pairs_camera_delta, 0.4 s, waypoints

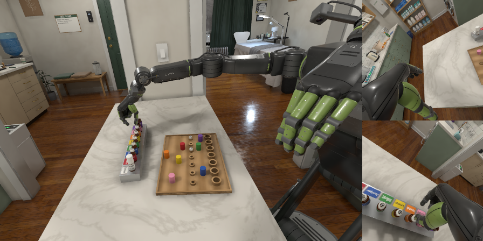R -227 10 856, 17 87 47, -99 13 11, 11, tips 15 28 124, 15 66 125, 6 43 72, -10 39 65, -22 40 59. L 215 16 314, 7 88 48, 91 -25 33, 96, tips 15 12 123, 21 -106 124, 4 -106 125, -13 -107 122, -28 -104 102. Base. Camera 511, -6 -88 -48

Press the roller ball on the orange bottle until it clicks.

R: position x=+1 y=+12 z=+8 rotation rx=+0.2 ry=-0.1 rz=+0.3 grip=-1 thumb thumb_x=+0 thumb_y=+0 thumb_z=+0 index index_x=+0 index_y=-1 index_z=+0 middle middle_x=+0 middle_y=+1 middle_z=+3 ring ring_x=+0 ring_y=+1 ring_z=+0 little little_x=+0 little_y=-1 little_z=+1 | L: position x=+2 y=-2 z=+0 rotation rx=+0.0 ry=+0.0 rz=+0.1 | base forward=+0 left=+0 turn_left=+0.0
